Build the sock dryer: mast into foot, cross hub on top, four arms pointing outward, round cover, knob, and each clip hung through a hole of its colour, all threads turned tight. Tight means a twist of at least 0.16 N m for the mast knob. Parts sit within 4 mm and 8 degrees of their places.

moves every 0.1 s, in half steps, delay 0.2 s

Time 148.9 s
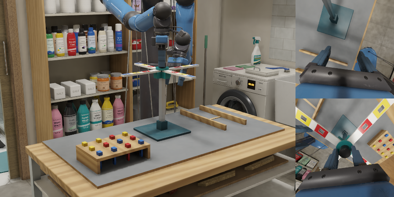C516 R518577675500600500492500400049e484533746 L533609720478592468432509573084e554594808

hold
hold
R500486500
R499472499500500500486
R490462491499504499500
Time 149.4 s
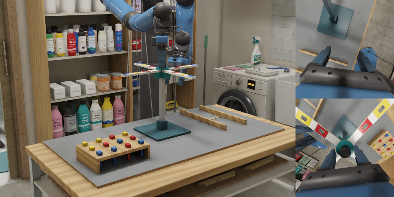C516 R518577675500600500492500400057e484533746 L533609720478592468432509573084e554594808

R476458479498508496500
R452468463497512492500
R428482452495514488500
R411500453495518485500
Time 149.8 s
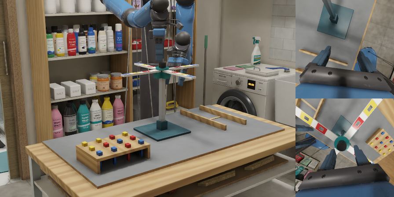C516 R515569671502600499488499401050e483530744 L533609720478592468432509573084e554594808

R403514462492520485500
R399524478491520484500
R402532493491520484500
R404538506491522486500
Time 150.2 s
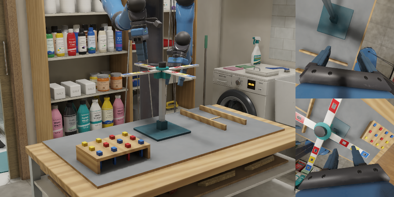C516 R495570662513599493474496403043e470533740 L533609720478592468432509573084e554594808

R406542516491522486500
R408544523491520486500
R410546527491518486500
R413548532492518488500
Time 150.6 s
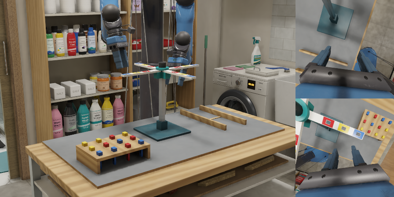C516 R476577663521596484460494408043e456551746 L533609720478592468432509573084e554594808

R414548536492518488500
R415548539492518488500
R415548542494518489500
R416546543494518489500
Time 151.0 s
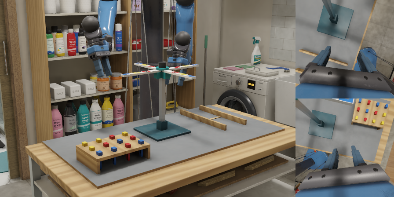C516 R457588670528593474447492415043e444567758 L533609720478592468432509573084e554594808

R416546543494516489500
R415546542495516490500
R413546541495516490500
R412544539497514492500
